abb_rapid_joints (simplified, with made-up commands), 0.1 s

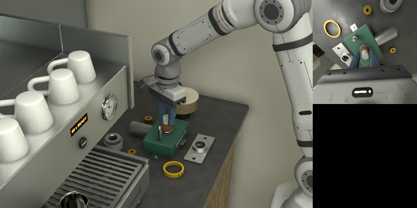R joints 18 19 110 0 51 -81, 515 -149 88, 0 0 -100, 89 -45 0, 30. Torso joints 502. Base. Camera 121 906 864, 32 -78 -54, -93 -37 0
MoveAbsJ [18.1,19.4,109.9,-0.1,50.6,-81.2], v10, fine, tool0;
g_MoveTo 30.1;
Set_torso [501.8];
Set_base [0.0,0.0,0.0];

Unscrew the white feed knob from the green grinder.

MoveAbsJ [18.1,19.5,109.9,-0.1,50.7,-51.2], v10, fine, tool0;
Set_base [-0.1,0.0,0.0];
